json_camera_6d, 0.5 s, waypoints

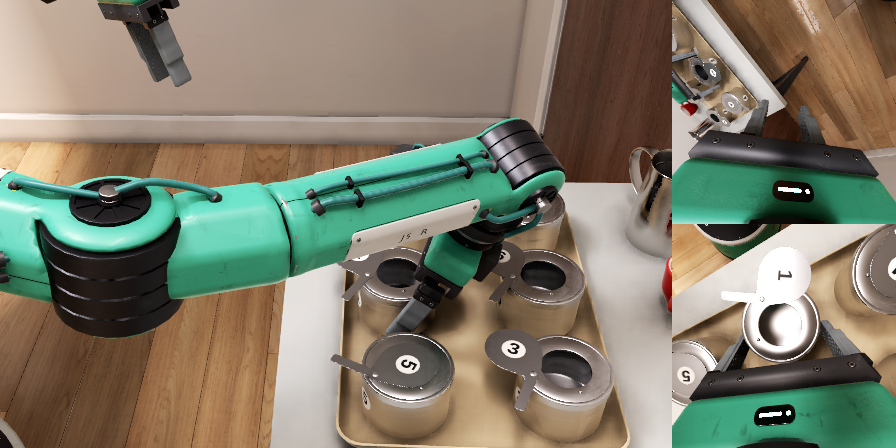R 85 77 906, -39 62 68, 32 -60 73, 104. L -195 -178 956, 32 81 49, -60 -23 77, 45. Camera 663, 0 -78 -63
{"right": {"position": [0.085, 0.077, 0.906], "rotation": [-0.862, -0.505, -0.040, 0.317, -0.600, 0.735], "gripper": 0.104}, "left": {"position": [-0.195, -0.178, 0.956], "rotation": [-0.737, 0.538, -0.409, -0.597, -0.234, 0.767], "gripper": 0.045}}

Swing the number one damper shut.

{"right": {"position": [0.085, 0.077, 0.906], "rotation": [-0.862, -0.505, -0.041, 0.317, -0.600, 0.735], "gripper": 0.078}, "left": {"position": [-0.195, -0.178, 0.956], "rotation": [-0.737, 0.538, -0.409, -0.597, -0.234, 0.768], "gripper": 0.045}}
